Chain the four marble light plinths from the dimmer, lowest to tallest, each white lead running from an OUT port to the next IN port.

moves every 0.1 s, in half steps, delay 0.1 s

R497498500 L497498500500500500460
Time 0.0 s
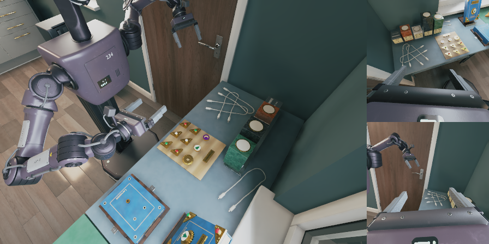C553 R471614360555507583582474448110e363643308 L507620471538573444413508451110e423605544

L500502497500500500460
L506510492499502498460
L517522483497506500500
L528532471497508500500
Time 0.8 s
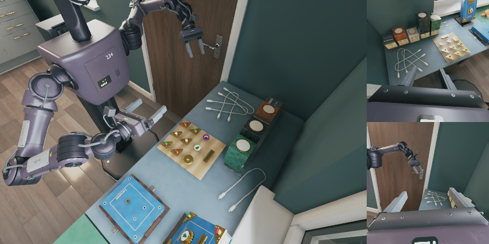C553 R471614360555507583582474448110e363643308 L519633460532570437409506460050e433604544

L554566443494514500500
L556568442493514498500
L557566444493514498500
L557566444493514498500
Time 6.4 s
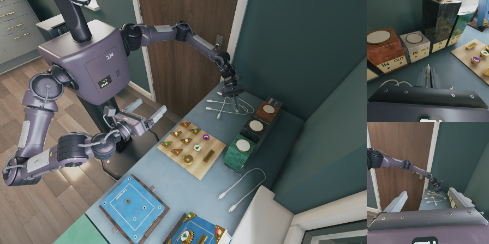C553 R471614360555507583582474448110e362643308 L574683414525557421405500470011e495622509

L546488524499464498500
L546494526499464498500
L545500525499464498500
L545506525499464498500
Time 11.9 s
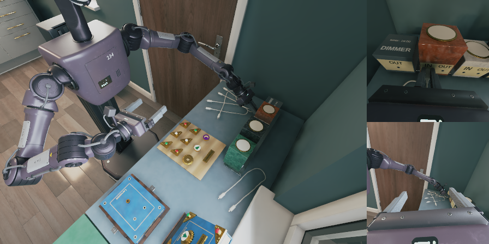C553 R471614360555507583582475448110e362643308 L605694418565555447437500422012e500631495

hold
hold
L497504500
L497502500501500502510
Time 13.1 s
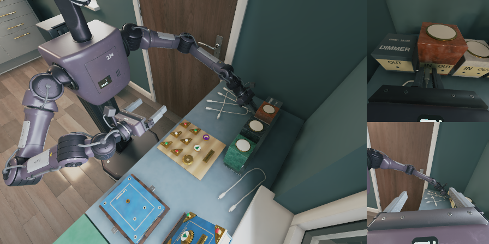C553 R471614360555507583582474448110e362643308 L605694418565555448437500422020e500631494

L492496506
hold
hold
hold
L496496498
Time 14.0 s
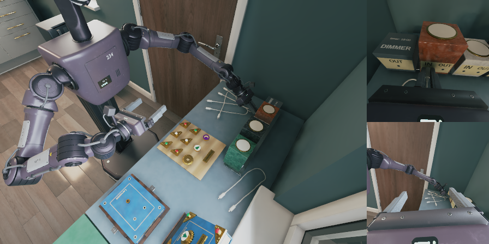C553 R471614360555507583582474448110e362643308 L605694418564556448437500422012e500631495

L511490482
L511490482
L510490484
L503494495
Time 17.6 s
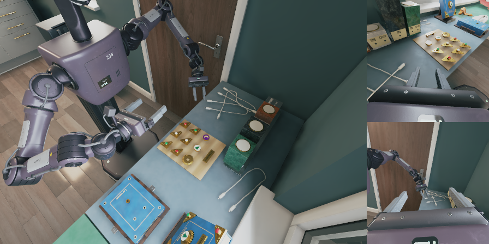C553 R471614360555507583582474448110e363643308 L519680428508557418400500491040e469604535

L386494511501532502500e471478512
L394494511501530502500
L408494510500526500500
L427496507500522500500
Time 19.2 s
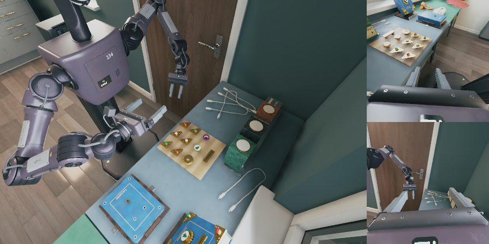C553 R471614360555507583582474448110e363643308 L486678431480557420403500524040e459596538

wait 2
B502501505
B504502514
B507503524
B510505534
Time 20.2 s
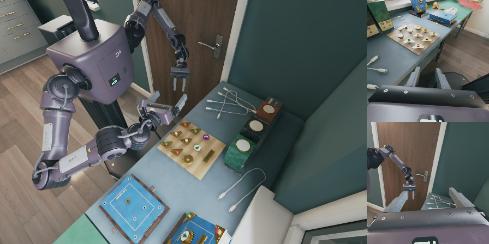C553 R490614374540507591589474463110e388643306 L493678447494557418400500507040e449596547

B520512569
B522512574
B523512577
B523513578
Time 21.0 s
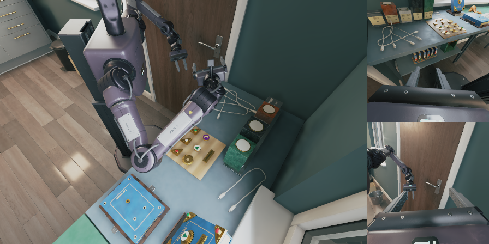C553 R527614428495507600596474506110e465643321 L497678495531557424407500462040e414596564

B520511567
B519509561
B516508555
B514507547
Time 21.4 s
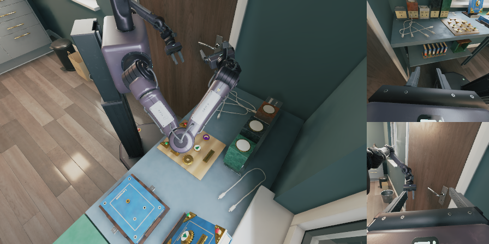C553 R535614456475507597593475526110e497643339 L492678515546557432417500444040e396596567

B512506538
B509505529
B506503520
B503501510
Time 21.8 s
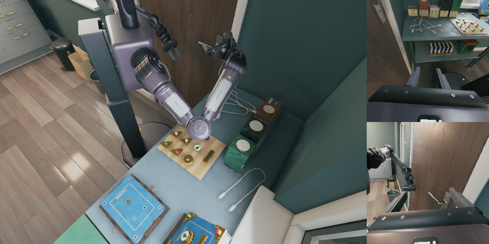C553 R536614472465507593590475536110e513643353 L488678526553557437424500436040e385596567

hold
hold
hold
hold
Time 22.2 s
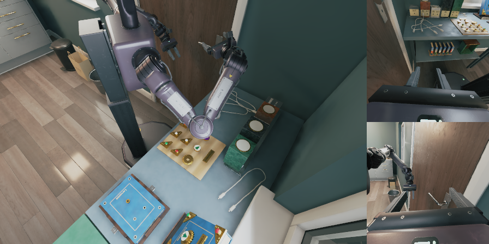C553 R536614473464507593590474536110e516643355 L487678526554557438424500435040e384596566

R500500500500500500460
R500508497497500500460
R503520495496498501460
R509536492493496501500
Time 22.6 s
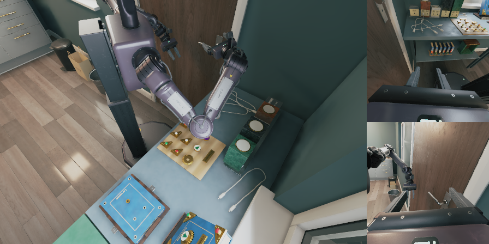C553 R537615473464508593590475537110e516643355 L487678527554557438424500435040e384596566

R515554490487496500500
R522574489483496499460
R525588486482494500460
R528596484477492501466
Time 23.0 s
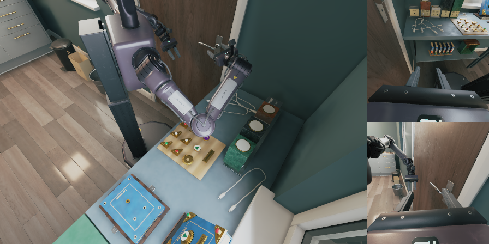C553 R541629471461517590588479542070e517640354 L487678527554557438424500435040e384596566

R531600484476494499500
R530598485477494498500
R527598485477494498500e528478524
R528598484477494498500e532464522
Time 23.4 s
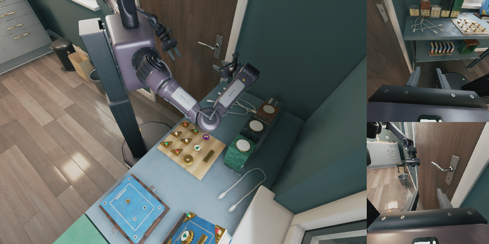C553 R548651468456532584586487550041e521637358 L487678527554557438424500435040e384596566

R531600484477496498500e532462525
R531600484476496497500e531468534
R528600484478496495500e532470538
R527592485480496496500e525480542
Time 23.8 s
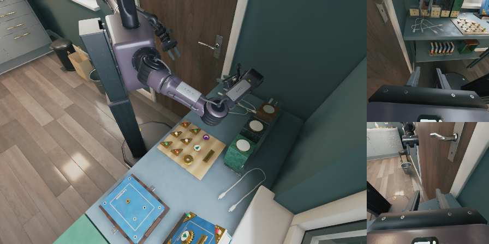C553 R555674465453546575584495555041e528629363 L487678527554557438424500435040e384596566

R522584486482498497500e522486542
R517568489485498497500e520490538
R511550491490498498500e513496531
R505532496495500497500e507498518
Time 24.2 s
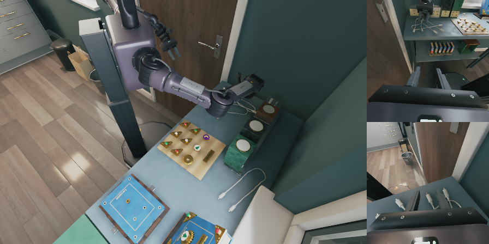C553 R560690462453556568582500557041e533626371 L487678527554557438424500435040e384596566

R500516497e504498507
hold
R499502498
R499500498
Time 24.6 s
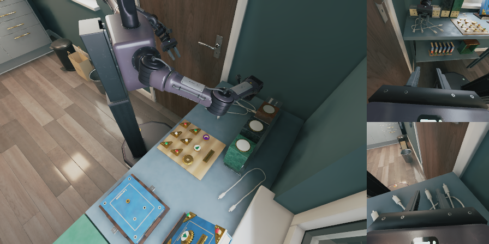C553 R561694462454558567582500557041e534625373 L487678527554557438424500435040e384596566

hold
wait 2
R496498498
R495498497
hold
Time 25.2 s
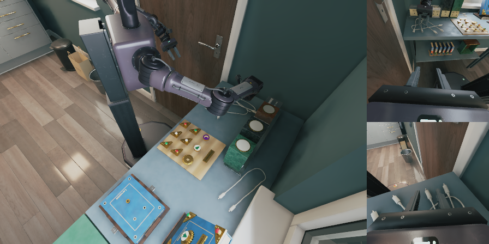C553 R561694462454558567582500557041e534625373 L487678527554557438424500435040e384596566

hold
hold
R497502503
R497508505
R494514508
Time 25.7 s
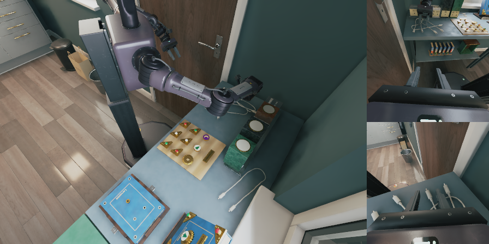C553 R560694462454558567582500557041e533626373 L487678527554557438424500435040e384596566

R492520509
R495522507501500502500e504502515
R495520504e505498512
R497514503e505498509
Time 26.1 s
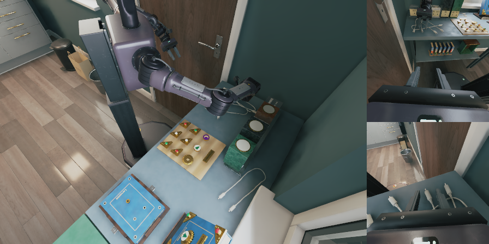C553 R559699464453557567582500557041e534627375 L487678527554557438424500435040e384596566

R496508501
hold
hold
hold
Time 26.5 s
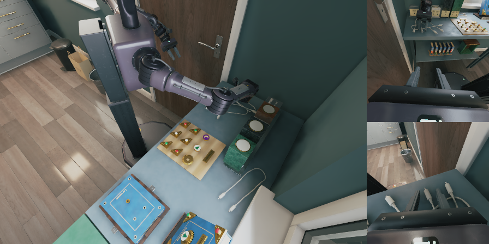C553 R559701465453557568582500557041e534627375 L487678527554557438424500435040e384596566

R499500498500500500460
hold
hold
hold
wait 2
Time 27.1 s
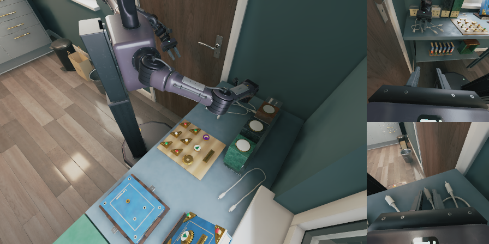C553 R559701465453557568582500557017e534627376 L487678527554557438424500435040e384596566

hold
hold
R499494498
R499488498
R499478498
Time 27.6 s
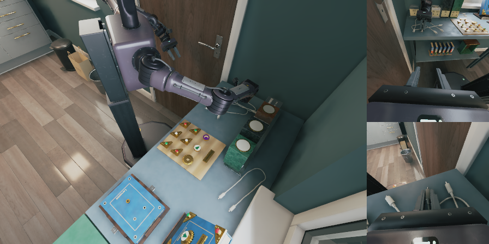C553 R559701465453557567582501557012e534627375 L487678527554557438424500435040e384596566

R500468497500502500500
R503460497500508500500
R507458499500514500500
R512462498500522500500
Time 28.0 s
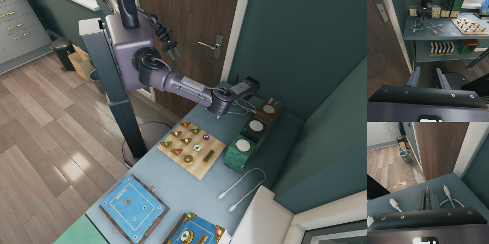C553 R560695465455557569584501555012e533625372 L487678527553557438424500435040e384596566

R516470497502528499500
R517476496502534499500
R520480496500538500500
R522482495500538500500
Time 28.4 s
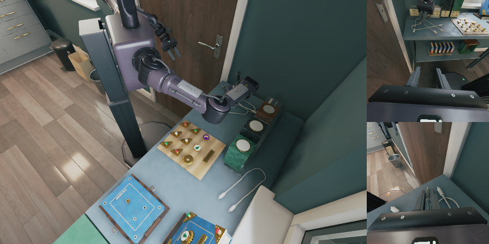C553 R563688464470557576593500536012e528626361 L487678527554557438424500435040e384596566

R522482495503538500500
R523484496502538499500
R522484495500538500500
R523486493500538500500
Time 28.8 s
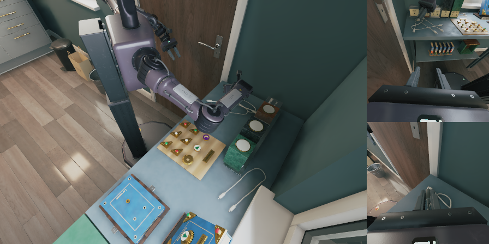C553 R568684464494557582600500508012e521627352 L487678527553557438424500435040e384596566

R523488493502538499500
R525492492502538499500
R525494489500538500500
R527494488500538500500
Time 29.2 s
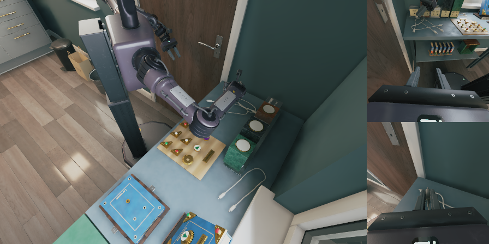C553 R574682462518557580598500478012e516626347 L487678527554557438424500435040e384596566

R527496488500538500500
R527496488500538500500
R527496488502540499500
R527496488500538497500
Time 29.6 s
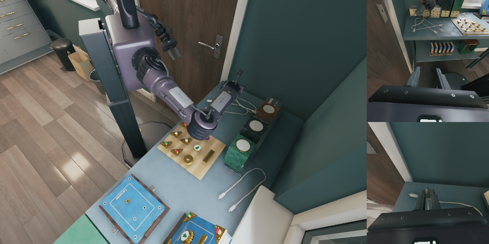C553 R580681460540557572587501451012e514627346 L487678527554557438424500435040e384596566

R525498486499538498500
R525498486500538500500
R525498486500538500500
R524498485500538500500
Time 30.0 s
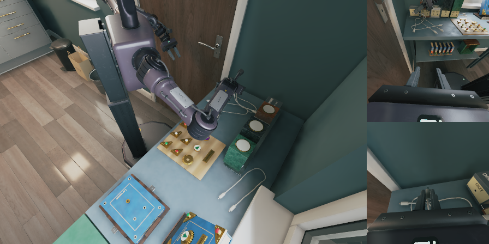C553 R586681457560557557569500428012e515629347 L487678527554557438424500435040e384596566

R523498483500538500500e518510524
R524498485500538500500
R524500485499540498500
R521502485499538498500
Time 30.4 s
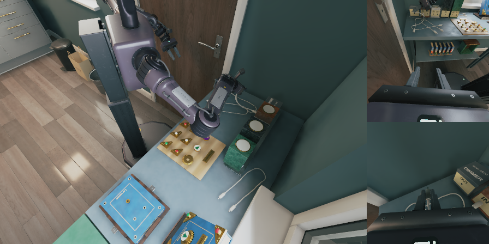C553 R592681454573557537545500411012e519632352 L487678527554557438424500435040e384596566

R520500483500538500500
R521500482500538500500
R521500482499538498500
R520500483499538498500
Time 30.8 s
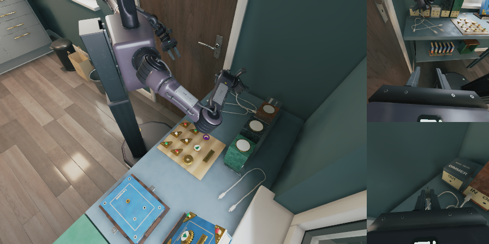C553 R597681451581556514517500401012e523637360 L487678527554557438424500435040e384596566

R518500484500540500500
R518500484500540500500
R517504483500538500500
R516504481500538500500
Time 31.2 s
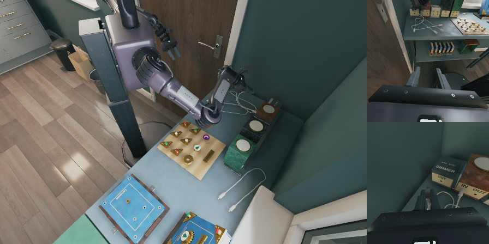C553 R602682448582556489487500401012e524647372 L487678527554557438424500435040e384596566

R516504481499538498500
R515504484499538498500
R515504484502536499500
R515508484502534499500
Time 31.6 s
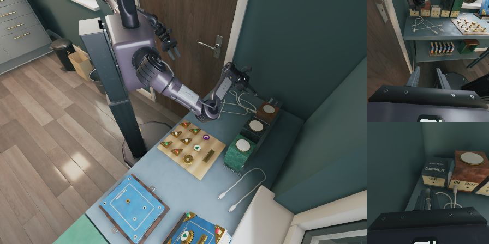C553 R606683444575556466459499409012e525652384 L487678527554557438424500435040e384596566

R514514483499528498500
R514520483499520498500
R517524483500514500500
R515528484501508502500
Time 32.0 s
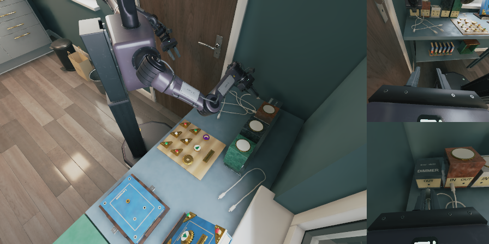C553 R610686441566555450440499420012e527651392 L487678527554557438424500435040e384596566

R512526487
R508520491
R504512492
R502506493
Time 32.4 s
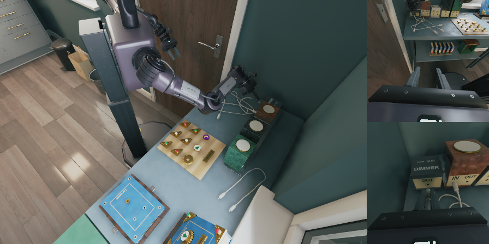C553 R613692438564556448437499422012e528650394 L487678527554557438424500435040e384596566

R500504497
hold
hold
hold
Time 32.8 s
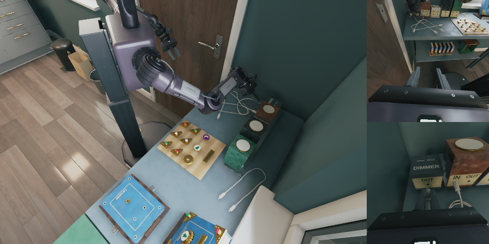C553 R613693438564556448437499422012e528650394 L487678527554557438424500435040e384596566

R500498494
R504500492
R507502489
R508502488503500500500
R510500487
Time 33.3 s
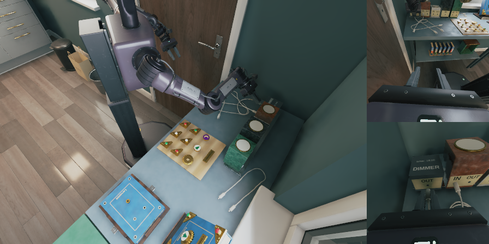C553 R614694437564556448437499422012e528650393 L487678527554557438424500435040e384596566

R510498487
R510498487
R511498482
R515500477
